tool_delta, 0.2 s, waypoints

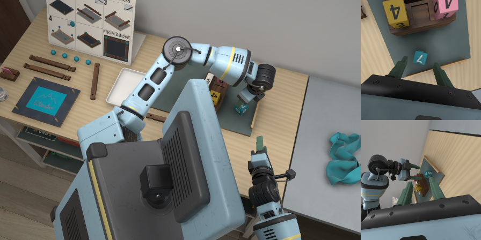R 261 1111 492, 13 34 93, 38 85 -37, 42. L 235 1192 725, -15 97 18, 74 0 67, 66. Base. Camera 1295, -1 88 47, 100 2 0

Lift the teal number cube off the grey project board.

R500500500 L493499510500502502500 B500500500
